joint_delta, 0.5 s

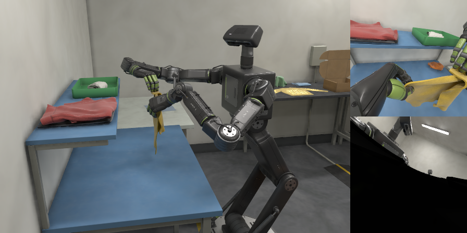R joints 87 27 -60 50 140 -115 -79, 480 -142 1196, -29 37 -88, -53 70 47, 3, tips 18 41 123, 21 60 125, 4 57 124, -13 54 122, -28 56 109. L joints 60 36 -46 116 56 -69 79, 502 22 1134, 0 -70 -71, -100 1 0, 3, tips 15 -38 124, 21 -56 125, 4 -56 125, -12 -51 122, -27 -53 109. Torso joints 477. Base. Camera 719 1440 1574, -20 -93 -31, -98 22 -1

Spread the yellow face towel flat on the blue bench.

R500500500500500500500524t497480502i500512500m500515501r500518500l499515500 L642470502434596376426499t500500500i500501500m500501500r500500500l500501500 B500500500
